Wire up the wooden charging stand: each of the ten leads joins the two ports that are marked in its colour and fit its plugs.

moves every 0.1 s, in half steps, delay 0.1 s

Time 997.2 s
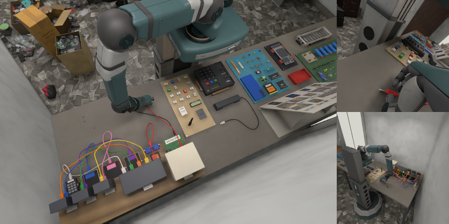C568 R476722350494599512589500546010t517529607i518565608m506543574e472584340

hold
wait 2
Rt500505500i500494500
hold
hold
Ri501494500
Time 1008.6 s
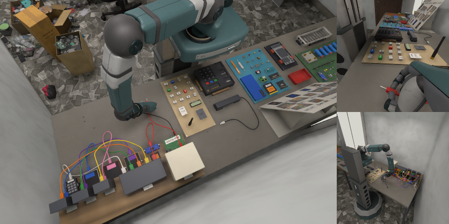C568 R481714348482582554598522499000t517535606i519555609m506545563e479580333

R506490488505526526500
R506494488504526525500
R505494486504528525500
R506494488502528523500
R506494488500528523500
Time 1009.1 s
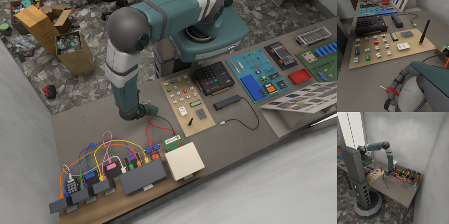C568 R483711345478574563586545476000t517535606i519555609m506545563e483575331

R506496488500530523500
R506496488500532523500
R506496488498532521500
R506496488497530520500
R506496488497530520500
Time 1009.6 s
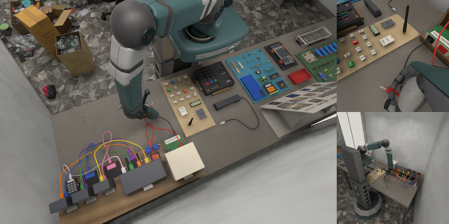C568 R485710341482570569564561454000t517535606i519555609m506545563e486570331

R506496488496532518500
R504498489496534518500
R504498489495534516500
R506498488495532516500
R508498487494532515500
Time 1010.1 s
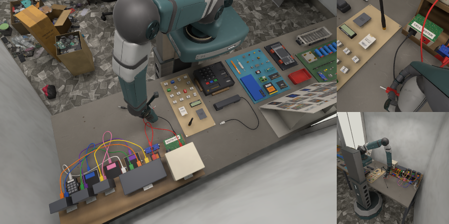C568 R487709338492570570536568436000t517535606i519555609m506545563e488566331

R508500487494534515500
R506500488492534513500
R506500488492534513500
R506498488491534512500
R506498488491534512500t504522486i505478481
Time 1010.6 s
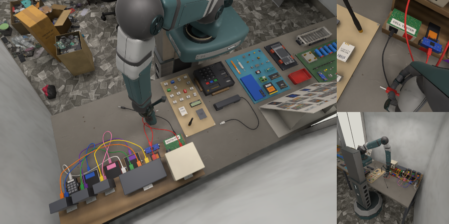C568 R489709334505575566505566425000t517535606i519555609m506545563e490564331

R506500488488534511500
R509500488488534511500
R509500488489534508500
R508500487489534508500
R508500487488534507500
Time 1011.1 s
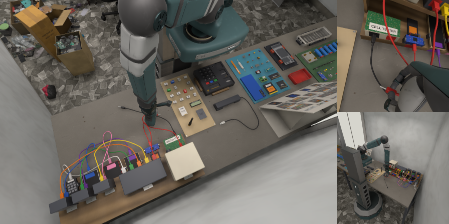C568 R492709330517582555473557423000t517535606i519555609m506545563e492562331

R508500487488534507500
R509500488485534506500
R509500488485534506500t503523484i505477482
R507502490485534504500
R508502487484534502500
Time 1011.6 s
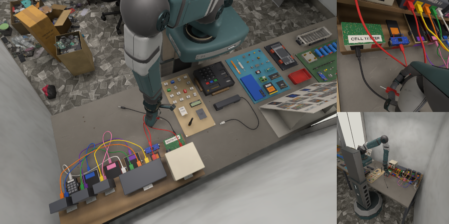C568 R494710326527589536446545429000t517535606i519555609m506545563e493562330

R509502488484534502500
R509502488481534502500
R509502488481532502500
R509502486482532499500
R509504486480532497500
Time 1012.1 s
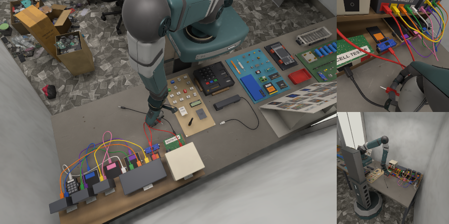C568 R497710322534594511425534443000t517535606i519555610m506545563e494565328

R511504484480532497500
R511504482478530497500
R513506478478528497500
R515508474479524496500
R520510463484514495500
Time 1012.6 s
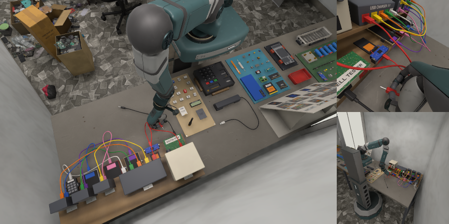C568 R500712315536592483412527461000t517536606i519555610m506545563e496571323

R520512457489504496500
R513508470
hold
R502500499
hold
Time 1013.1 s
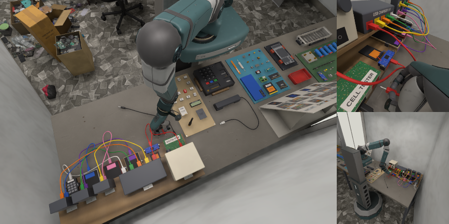C568 R503713308537589475411527462000t517536606i519555610m506545563e499574320

hold
hold
hold
hold
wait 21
R500500497504504495500
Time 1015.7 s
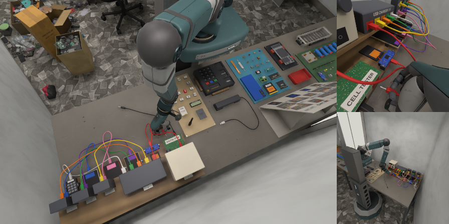C568 R503714308537589475411527462000t516536606i519556610m506545563e499574320

R500500493507508492500
R500498490509510488500
R503498490510510487500
R502500493510510490500
R501500494507508492500
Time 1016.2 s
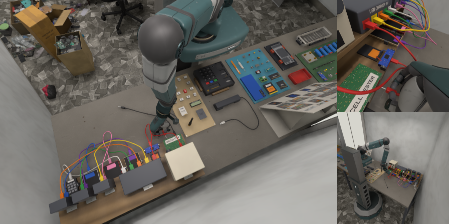C568 R504713306544587478412537471000t516536606i519556610m506545563e501570320

hold
hold
hold
hold
hold
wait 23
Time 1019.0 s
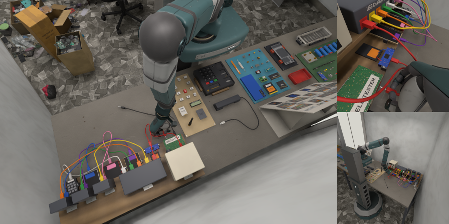C568 R504713306545587479412540474000t516536606i519556610m506545563e501570320

hold
hold
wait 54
R503500498505502496500
R504502495508504494500
R501500494506502495500
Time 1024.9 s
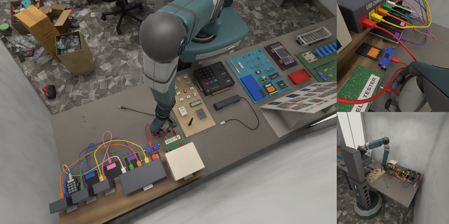C568 R504714306547586481412542477000t516536606i519556610m506545563e502569320

R502500496
R502500496
R502500496
hold
hold
